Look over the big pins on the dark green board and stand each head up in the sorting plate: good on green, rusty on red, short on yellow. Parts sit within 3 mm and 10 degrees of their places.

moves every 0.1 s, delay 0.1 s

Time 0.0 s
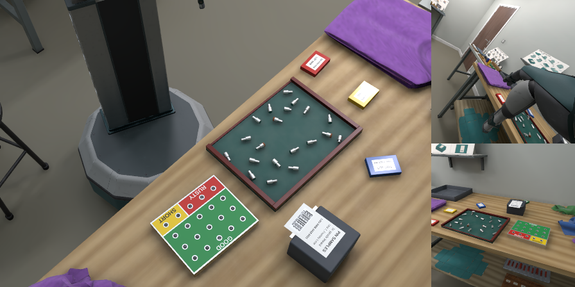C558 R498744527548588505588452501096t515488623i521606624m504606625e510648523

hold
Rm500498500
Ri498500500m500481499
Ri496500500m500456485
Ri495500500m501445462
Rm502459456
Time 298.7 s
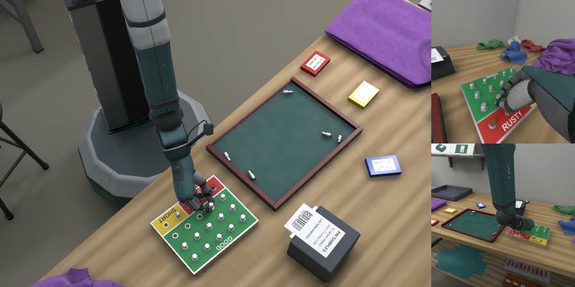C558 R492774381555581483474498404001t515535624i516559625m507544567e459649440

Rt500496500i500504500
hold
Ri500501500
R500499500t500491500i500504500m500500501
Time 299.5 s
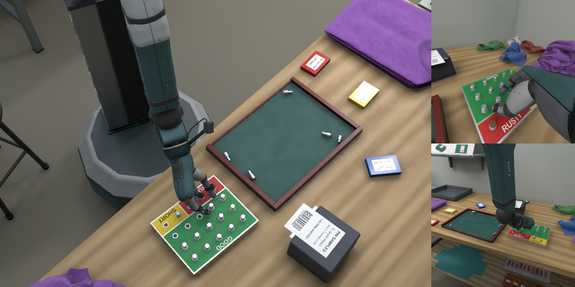C558 R492771381555582484474498403021t515521624i516570625m507543570e459646440

R548493536499468524500t500501500
R550500541499464526500t500501500m500500502
R546508541499465524500t500501500m500500501
R538513537499469520500
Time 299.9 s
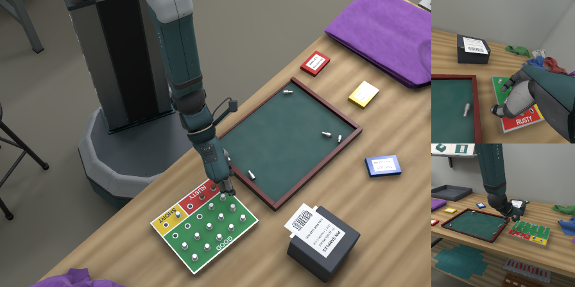C558 R508769395531595500516495401023t515520624i515573625m506543573e470637446

R524514524499480512500
R512511511500491505500
R504506503
hold
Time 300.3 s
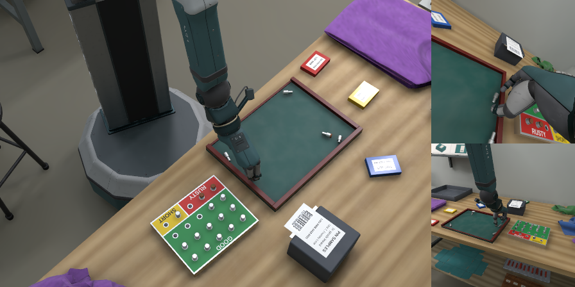C558 R517774405511599505545500411023t515520624i515573625m506543574e477639451

hold
hold
R501504497
R503508494
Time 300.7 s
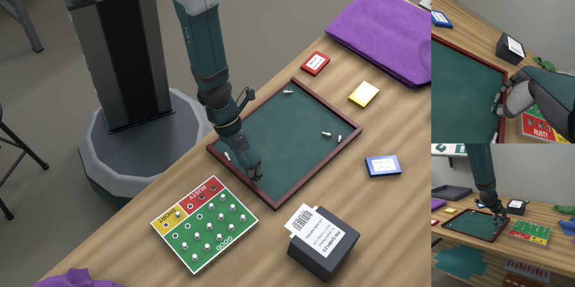C558 R517774405511599506545500411023t515521624i515573625m506543574e478640451

R502510495
R501508498
hold
hold
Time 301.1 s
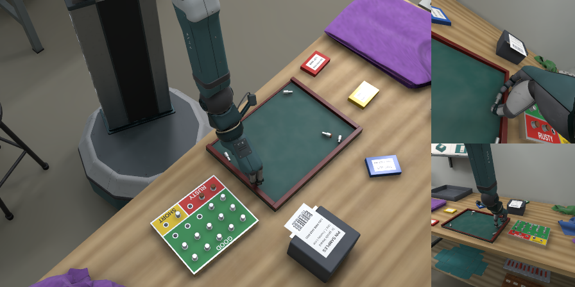C558 R518778404511599506545500411023t515521624i515573625m506543574e478644450

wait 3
R499500499
Ri500500501
hold
hold
Ri499500500
Rt500504500i499493499
hold
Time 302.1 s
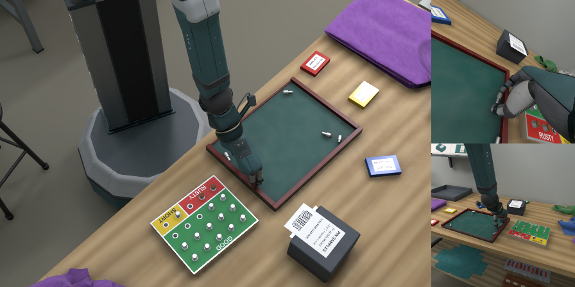C558 R518778403511599505545500411022t515521624i515572626m506543574e478644450

Rt500504500i500493499
Rt500504500i500495500
Rt500504500i500496500
Rt500499500i500501500
